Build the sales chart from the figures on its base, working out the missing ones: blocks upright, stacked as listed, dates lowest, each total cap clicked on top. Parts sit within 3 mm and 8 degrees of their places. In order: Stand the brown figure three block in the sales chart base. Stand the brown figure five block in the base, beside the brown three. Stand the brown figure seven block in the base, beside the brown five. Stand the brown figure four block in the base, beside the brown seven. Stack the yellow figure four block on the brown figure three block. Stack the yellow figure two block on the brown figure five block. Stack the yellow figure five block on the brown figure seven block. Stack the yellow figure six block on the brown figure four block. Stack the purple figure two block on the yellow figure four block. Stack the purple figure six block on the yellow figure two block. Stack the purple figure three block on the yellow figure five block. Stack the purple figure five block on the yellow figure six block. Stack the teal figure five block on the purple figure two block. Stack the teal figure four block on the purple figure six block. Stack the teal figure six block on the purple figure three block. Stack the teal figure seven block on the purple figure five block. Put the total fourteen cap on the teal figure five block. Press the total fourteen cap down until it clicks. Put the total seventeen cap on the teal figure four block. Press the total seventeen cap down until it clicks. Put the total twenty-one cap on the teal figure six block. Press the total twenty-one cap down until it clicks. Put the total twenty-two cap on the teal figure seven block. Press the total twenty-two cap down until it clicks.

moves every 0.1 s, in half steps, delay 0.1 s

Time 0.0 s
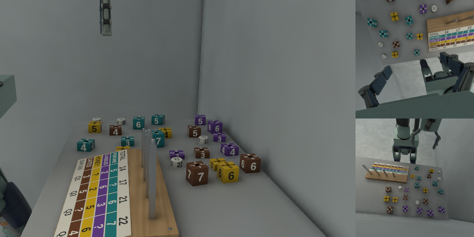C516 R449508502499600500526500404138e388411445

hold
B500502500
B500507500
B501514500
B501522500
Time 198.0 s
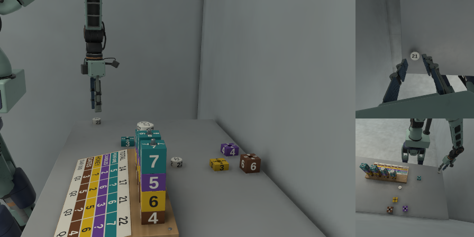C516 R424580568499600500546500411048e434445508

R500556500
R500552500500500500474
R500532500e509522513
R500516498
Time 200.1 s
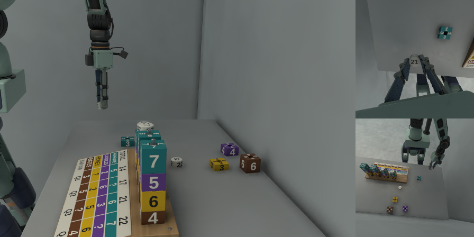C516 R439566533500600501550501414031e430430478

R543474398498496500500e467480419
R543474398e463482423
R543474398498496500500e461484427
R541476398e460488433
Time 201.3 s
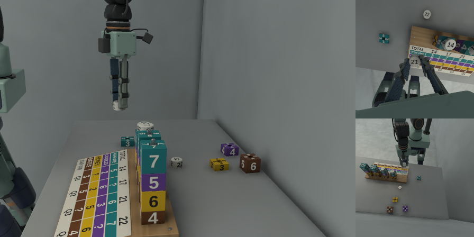C516 R467549467500600501558501418031e406425433

R541474400498496500500e484516459
R541474398e488518461
R543476398500496500500
R543478400
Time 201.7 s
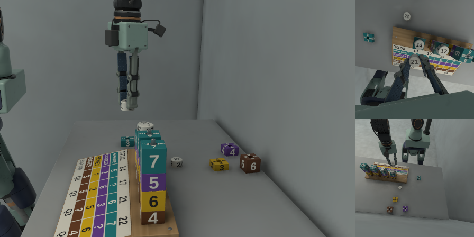C516 R477543442499600502560502420031e403431421

R543480400498496498500
R541482400498496498500e507530465
R540486404498496500500e511536463
R536494414
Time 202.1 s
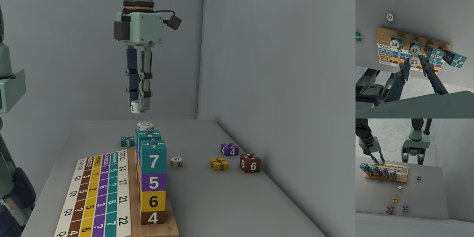C516 R486539421500600502563502422031e404438413

R532502427498498498500
R523510448498498498500
R513514469
R507512485
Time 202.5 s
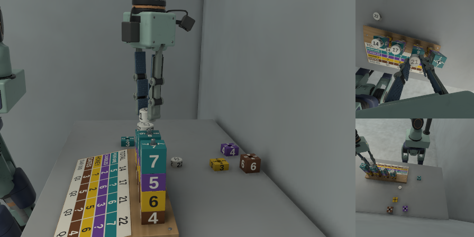C516 R492541409500600501564501423031e408444409

hold
R500502500
R500502500
hold
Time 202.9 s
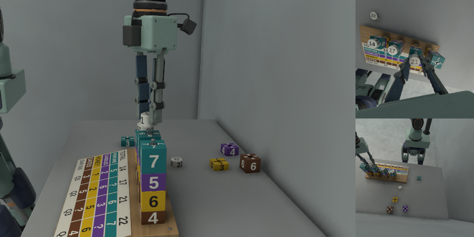C516 R492542408500600501564501423031e408444409

hold
R500502500
R500504500
R500508502500504500500
R502512502500510500500
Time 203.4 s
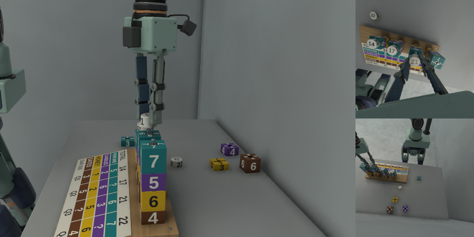C516 R492542408500600501563501423031e408444409

R502512500500516500500
R502512500500522500500
R500510500500520500500
R500508500500516500500
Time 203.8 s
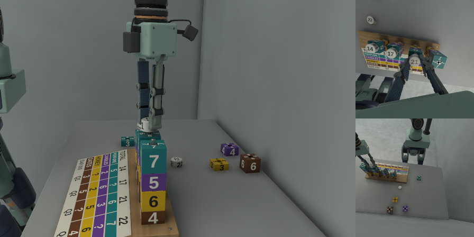C516 R492545408500600501553501415031e410444410

R500504500500510500500
R500502500500506500500
R500502500e495504492
Re495504492
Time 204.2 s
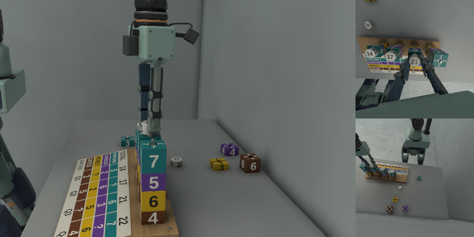C516 R492546408500600501547501412031e410445410

hold
hold
R500500500500500500517
hold
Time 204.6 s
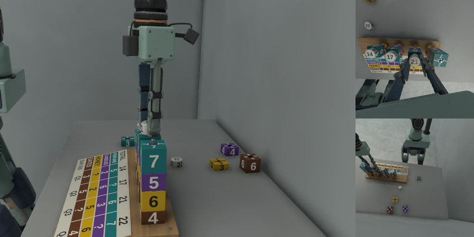C516 R492546408500600501547501412032e410445409

hold
hold
hold
R500496500
R500490500
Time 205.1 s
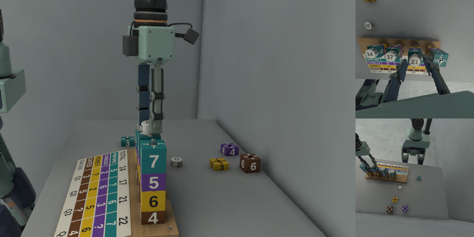C516 R492546408500600501547501412048e409445409

R500480500
R500474500
R500480500
R500490500
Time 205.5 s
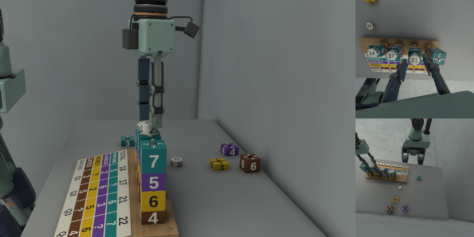C516 R492542408500600501547501412048e409443410

R500496500
hold
R500500500500498500460
R500500500500498500460
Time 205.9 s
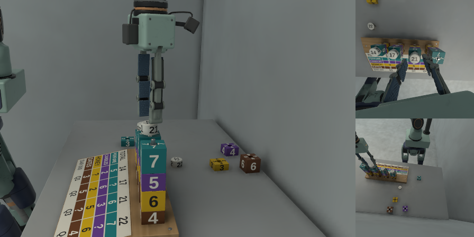C516 R492541408500600501547501412048e408443411

R500500500500500500460
R500500500500500500461
hold
hold
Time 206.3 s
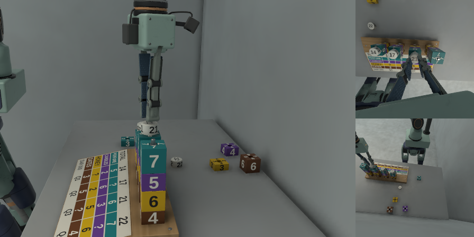C516 R492541408500600501547501412013e408443411

hold
hold
hold
R500504500
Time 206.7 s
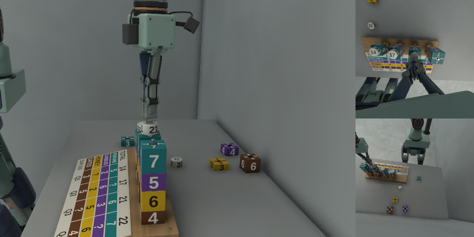C516 R492541408500600501547501412000e408443411

R500510500
R500518500
R500522500
R500524500
